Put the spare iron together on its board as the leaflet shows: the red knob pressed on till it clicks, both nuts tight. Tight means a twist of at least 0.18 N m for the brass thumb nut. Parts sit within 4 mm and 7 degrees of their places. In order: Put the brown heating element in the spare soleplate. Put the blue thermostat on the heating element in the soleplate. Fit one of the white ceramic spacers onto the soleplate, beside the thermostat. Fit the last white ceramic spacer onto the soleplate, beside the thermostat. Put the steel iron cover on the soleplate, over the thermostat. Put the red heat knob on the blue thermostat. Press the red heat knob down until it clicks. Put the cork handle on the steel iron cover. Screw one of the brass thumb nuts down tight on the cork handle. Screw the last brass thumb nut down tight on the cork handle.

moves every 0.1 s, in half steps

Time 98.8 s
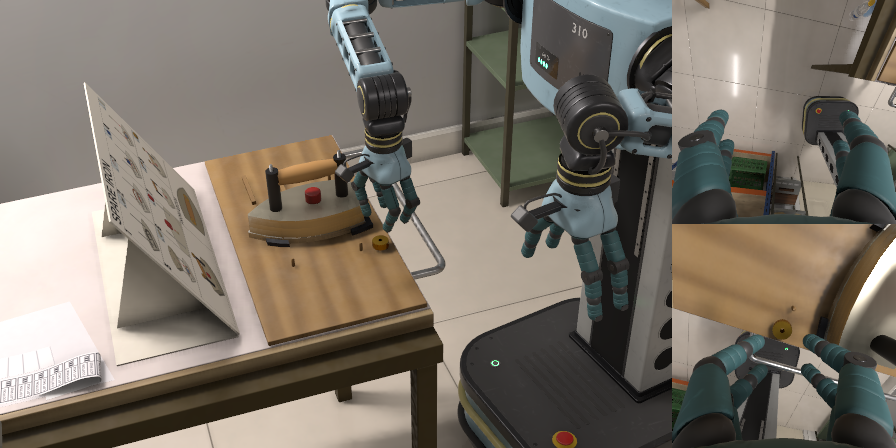C537 R506746583500600500441500581039t519472631i519527631m481527631r481473631e496677658 L559695479500600500456500590112t519566631i519434631m481434631r481566631e632661491

hold
R503502503500500500500
hold
hold
hold
R499514502
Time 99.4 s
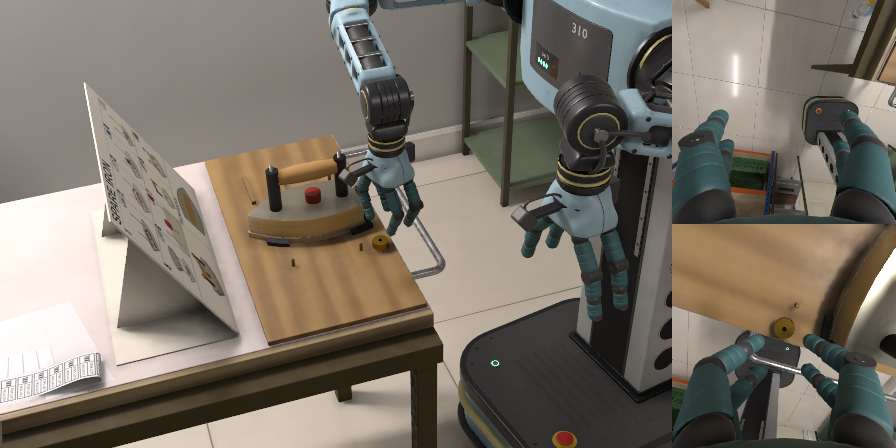C537 R507747583500600500441500581039t519472631i519527631m481527631r481473631e496677657 L559695479500600500456500590112t519566631i519434631m481434631r481566631e632661491

R499530502
R499544502
R501548502
R501544502
R501536502
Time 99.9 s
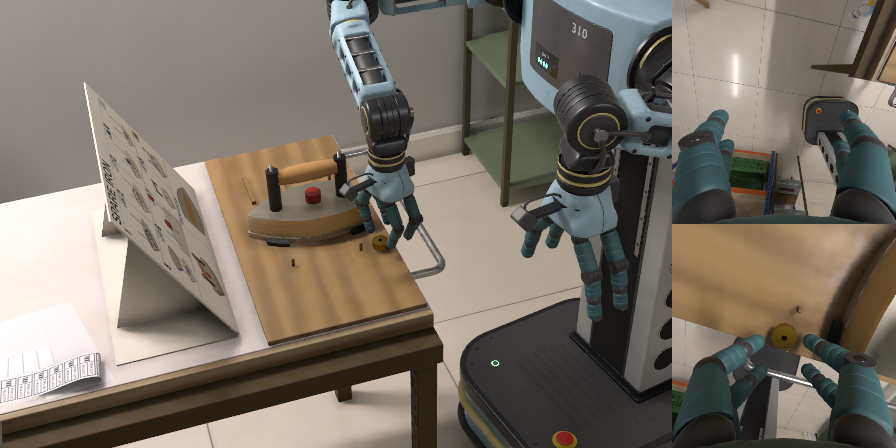C537 R507755583500600500441500581039t519472631i519527631m481527631r481473631e496681656 L559695479500600500456500590112t519566631i519434631m481434631r481566631e632661491

R501524502500500500500
hold
hold
Rt500506500i500494500m500495500r500505500
Rt500512500i500488500m500489500r500511500
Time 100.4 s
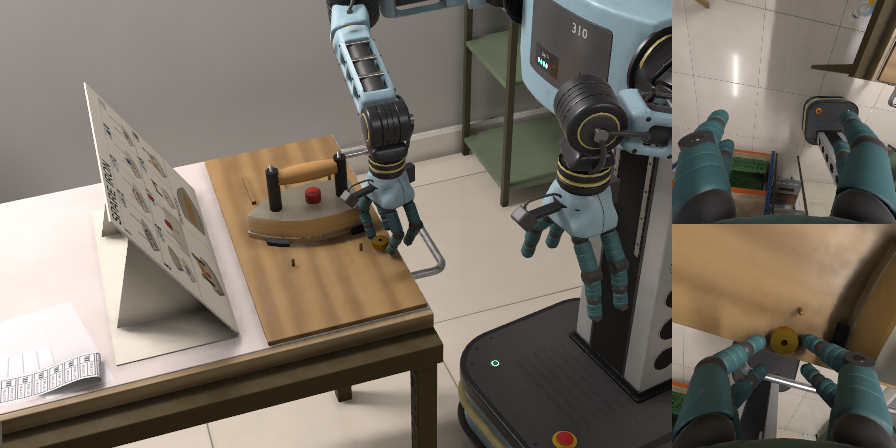C537 R507757583500600500441500581037t519473631i519527631m481527631r481474631e496682656 L559695479500600500456500590112t519566631i519434631m481434631r481566631e632661491

Rt500512500i500488500m500489500r500511500
Rt500501500i500498500m500498500r500502500
Rt500503498i500493497m500495498r500505498
Rt500508497i500486495m500490496r500510496
Rt500511496i500484494m500486495r500514495
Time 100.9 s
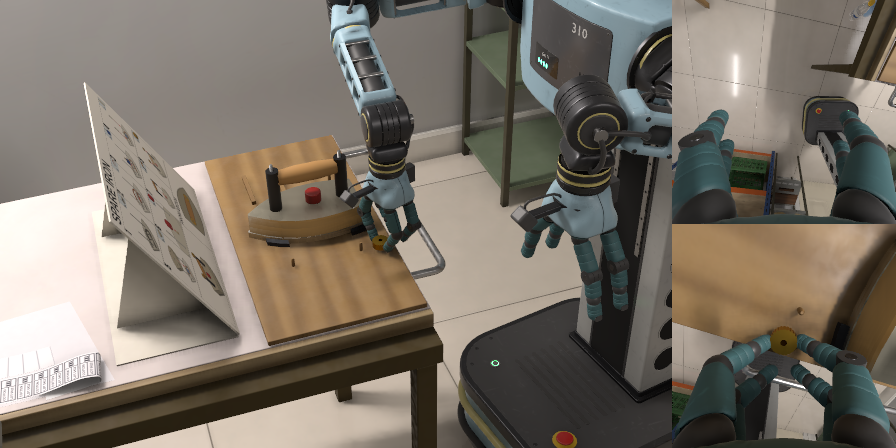C537 R507757583500600500441500581020t519482631i519518631m481513629r481488628e496682656 L559695479500600500456500590112t519566631i519434631m481434631r481566631e632661491

Rr500510496
Rt500511496i500484494m500493497r500507497
Rm500496499r500504499
Rm500497499
Rr500503499
hold
R501496502
R501482502
R499460502
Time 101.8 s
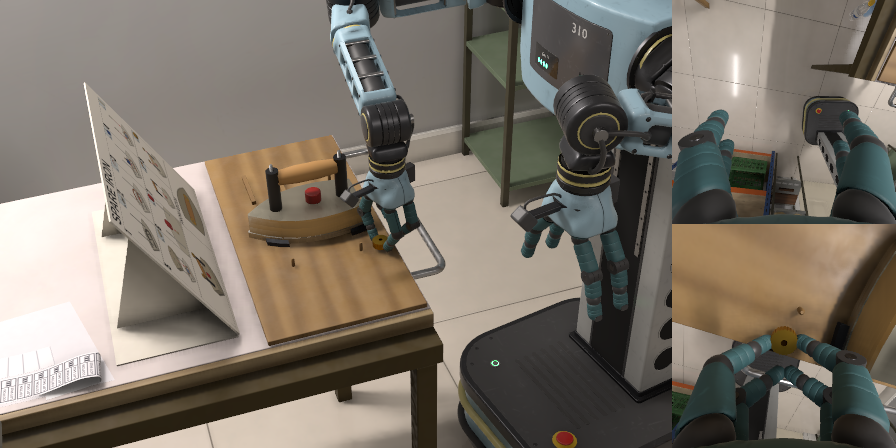C537 R507757583500600500441500581020t519482630i519518631m481507627r481494627e496682656 L559695479500600500456500590112t519566631i519434631m481434631r481566631e632661491

R497430505
R491402510500494500500
R482380520500472500500
R471370530500444500500
R462380540500414500500e503446544
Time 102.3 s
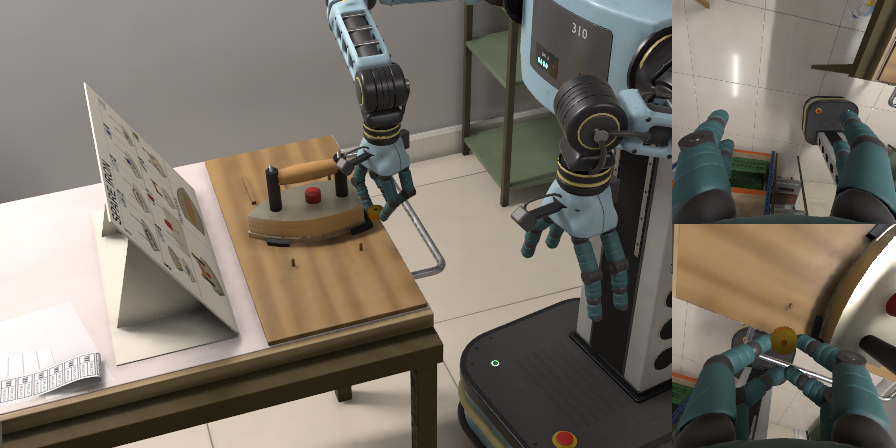C537 R504740585500600500433500574020t519482630i519518631m481507627r481494627e496674661 L559695479500600500456500590112t519566631i519434631m481434631r481566631e632661491

R457398544500390500500e504456547
R455420546502376501500
R455438544502370501500
R457450544502368501500
R458456542500368500500
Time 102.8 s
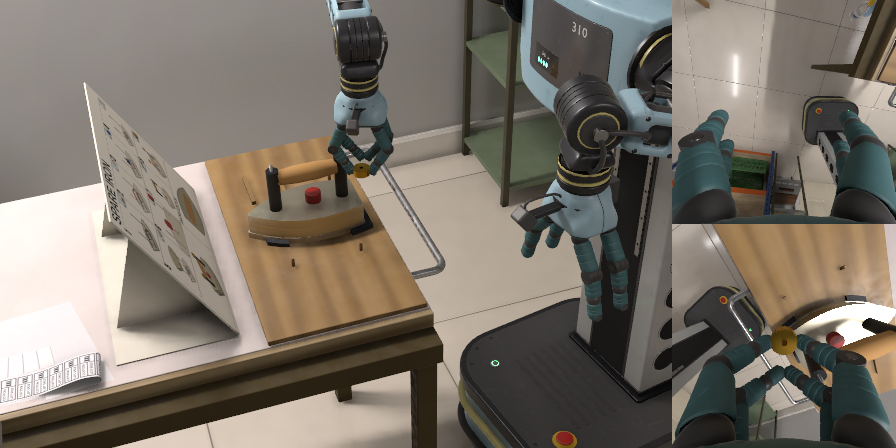C537 R496724593500600500400500507020t519482630i519518631m481507627r481494627e496668669 L559695479500600500456500590112t519566631i519434631m481434631r481566631e632661491

R458460542500366500500
R458464542500368500500
R455466544502370501500
R455472546502376501500e507494529
R457484544502394501500
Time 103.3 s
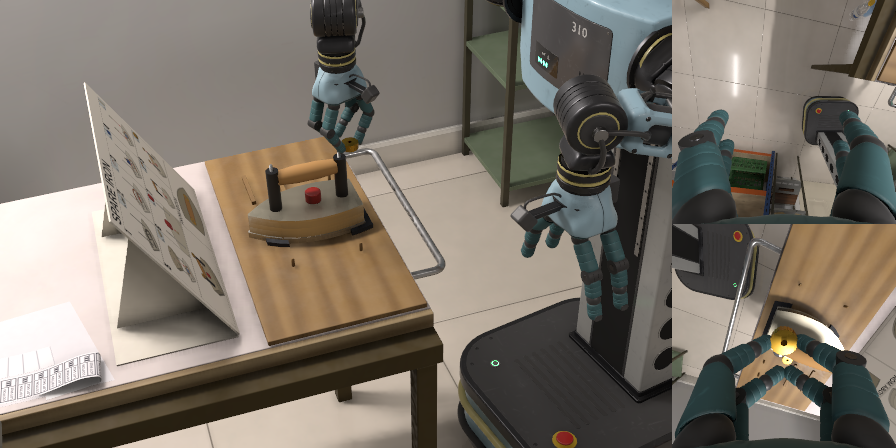C537 R488717600500600500429500430020t519482630i519518631m481507627r481494627e498668676 L559695479500600500456500590112t519566631i519434631m481434631r481566631e632661491

R461500539500414500500
R471518530500444500500
R482532520
R493530511
hold
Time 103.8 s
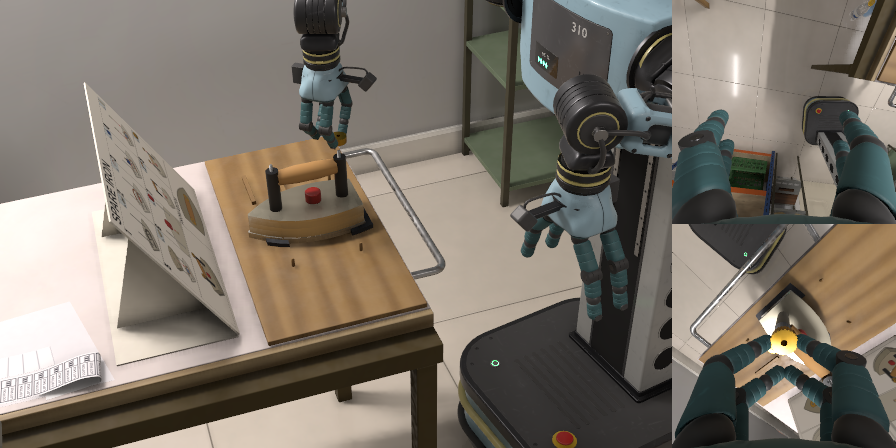C537 R483719606500600500460500408020t519482630i519518631m481507627r481494627e499670681 L559695479500600500456500590112t519566631i519434631m481434631r481566631e632661491

hold
hold
hold
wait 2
R501504502
R501510502
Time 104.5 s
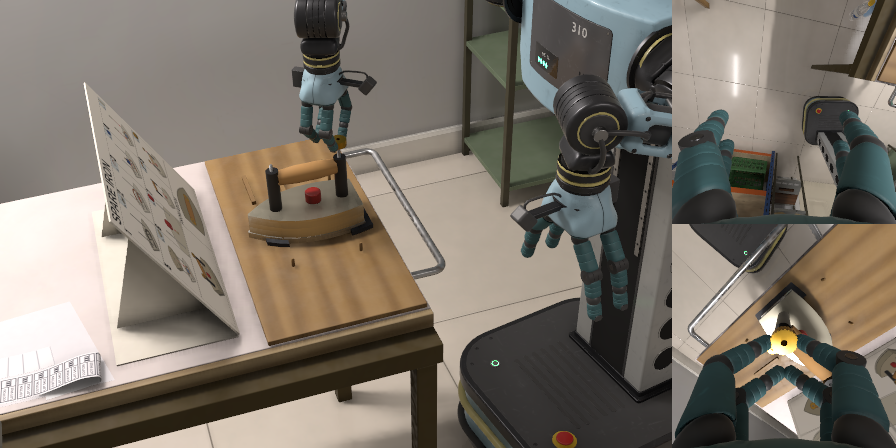C537 R483721606500600500460500408020t519482630i519518631m481507627r481494627e499670681 L559695479500600500456500590112t519566631i519434631m481434631r481566631e632661491

R501514502
R501516502
R501518502
R501516502
R501512502
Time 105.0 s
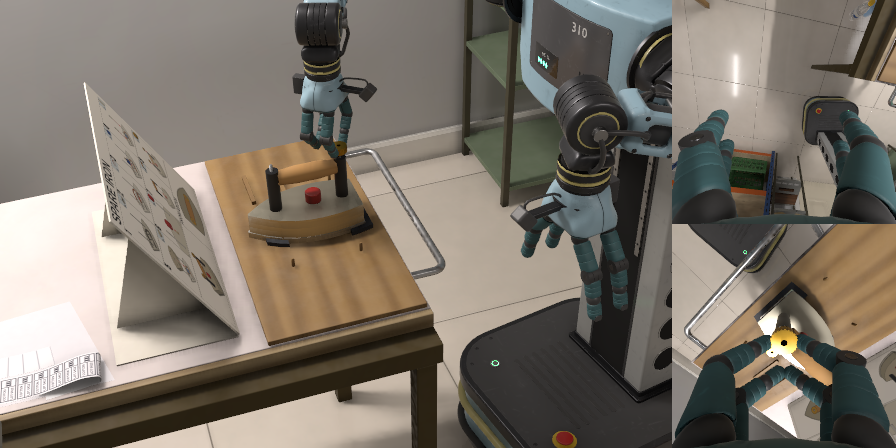C537 R483724606500600500460500408020t519482630i519518631m481507627r481494627e499671681 L559695479500600500456500590112t519566631i519434631m481434631r481566631e632661491

hold
hold
hold
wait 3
R506500508500548500500
R510500515500598500500
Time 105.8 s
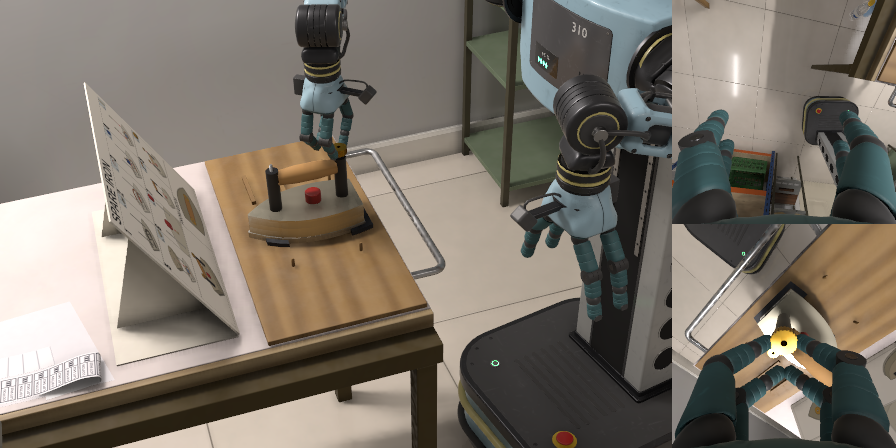C537 R483725606500600500457500410020t518482630i519518631m481507627r481494627e499672681 L559695479500600500456500590112t519566631i519434631m481434631r481566631e632661491

R518500519500640500500e506498518
R522500518500660500500e506492516
R527500514500668500500
R529500508500670500500t500510497i500483493
R531500502500670500500
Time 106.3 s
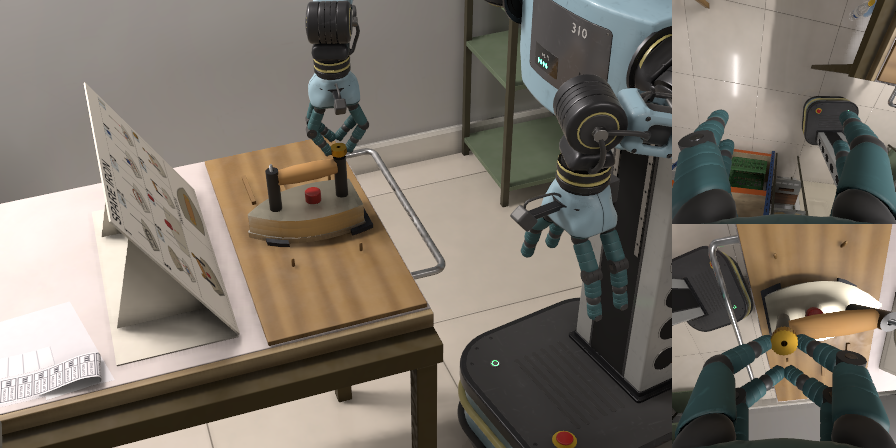C537 R487725609500600500400500496020t518483630i519518631m481507627r481494627e500671684 L559695479500600500456500590112t519566631i519434631m481434631r481566631e632661491

R530500496500670500500
R527500491500670500500e497496489
R525500484500670500500e495494486
R520500480498670499500e495490480
R514500477498670499500e494490476
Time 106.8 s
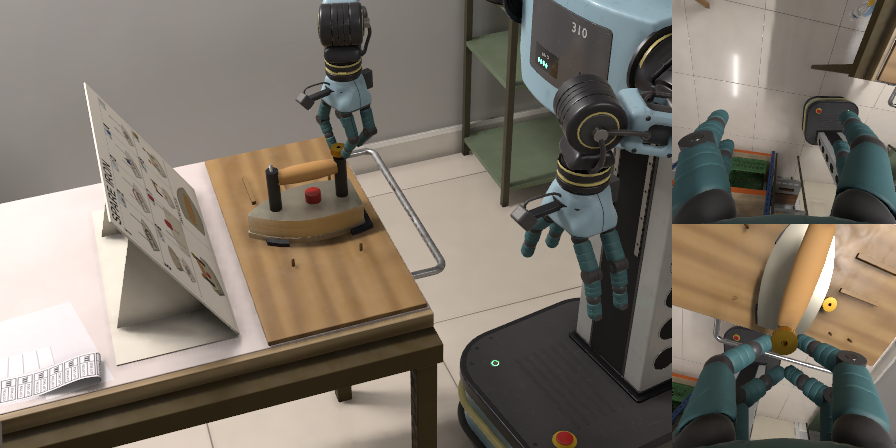C537 R491725606500600500451500587020t518483630i519518631m481507627r481494627e499670683 L559695479500600500456500590112t519566631i519434631m481434631r481566631e632661491

R509500473498670499500e493490471
R503500472500672500500
R497500472500672500500
R490500475500672500500
R485500477500670500500
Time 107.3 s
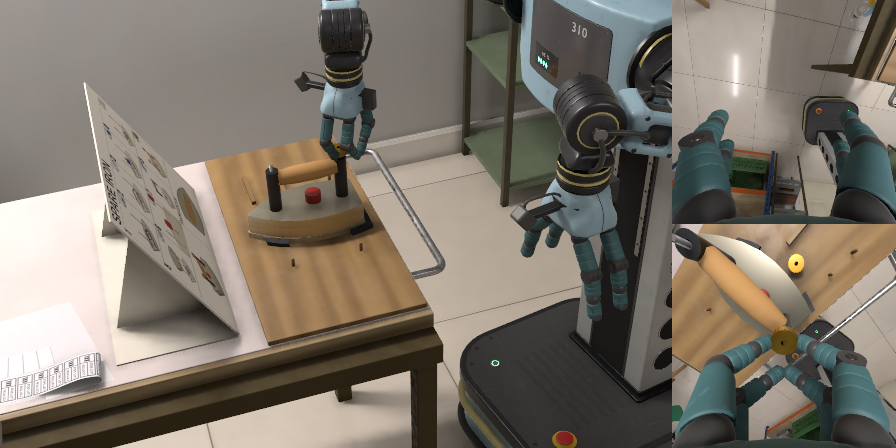C537 R491725602500600500547500589020t518483630i519518631m481507627r481494627e498669678 L559695479500600500456500590112t519566631i519434631m481434631r481566631e632661491

R480500482498670499500e497492481
R476500487498670499500
R475500493500670500500
R473500499500670500500
R474500505500670500500
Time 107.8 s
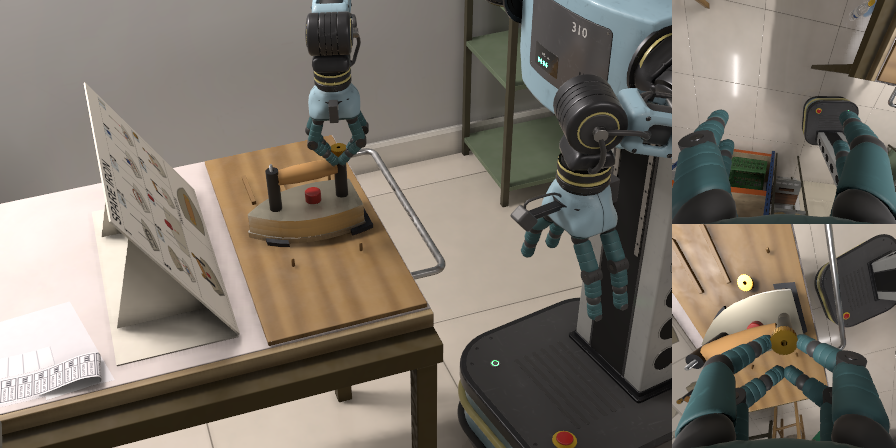C537 R486725599500600500599500488020t518482630i519518631m481507627r481494627e497668675 L559695479500600500456500590112t519566631i519434631m481434631r481566631e632661491

R476500512499670502500
R479500517499670502500e503492511
R482500522500672500500e505490514
R487500524500664500500
R492500521500622500500
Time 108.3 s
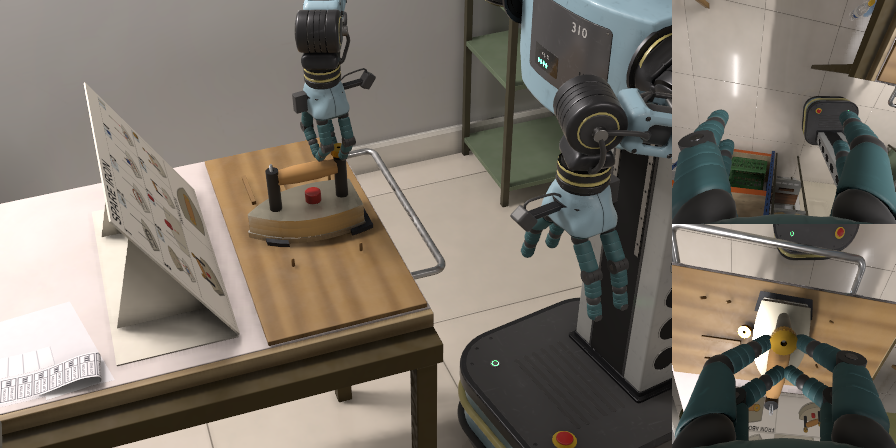C537 R482725602500600500535500406020t518482631i519518630m481507627r481494627e498666677 L559695479500600500456500590112t519566631i519434631m481434631r481566631e632661491

R496500514500574500500
hold
hold
hold
hold
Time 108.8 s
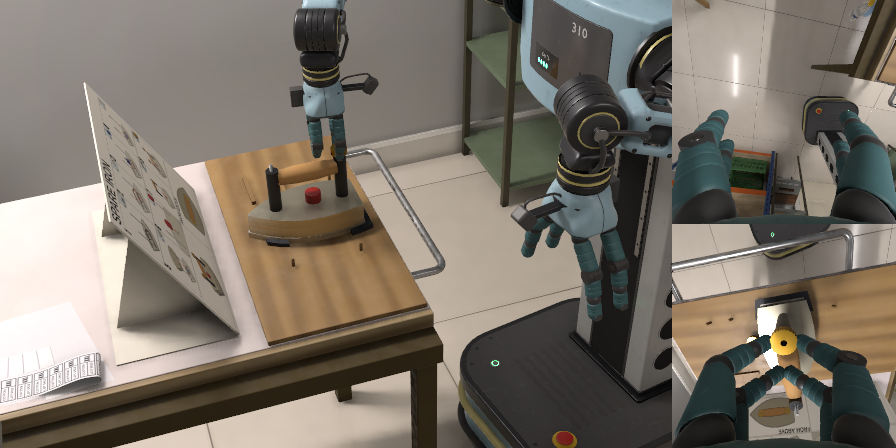C537 R482725603500600500513500401021t518481631i519519631m481507627r481493627e498666678 L559695479500600500456500590112t519566631i519434631m481434631r481566631e632661491

Rt500508498i500487496m500498499r500502499
Rt500503500i500496499m500499500r500501500
Rt500499500i500501500m500501500r500499500
Rt500497500i500503500m500503500r500497500
Rt500495499i500505499m500505500r500495500
Rt500494500i500506500m500511502r500488502
Rt500497500i500503500m500512503r500487503
Rm500511503r500489503
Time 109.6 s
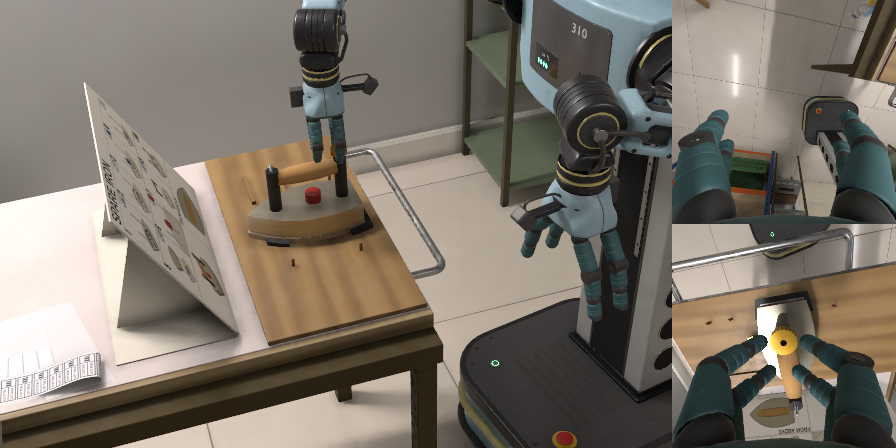C537 R482726603500600500513500401033t518476631i519524630m481518629r481482629e498666678 L559695479500600500456500590112t519566631i519434631m481434631r481566631e632661491

R502500501500492500500m500507502r500493502
R503500495500454500500m500505501
R507500488500410500500m500503501r500497501
R511498482500372500500
R517498482500352500500
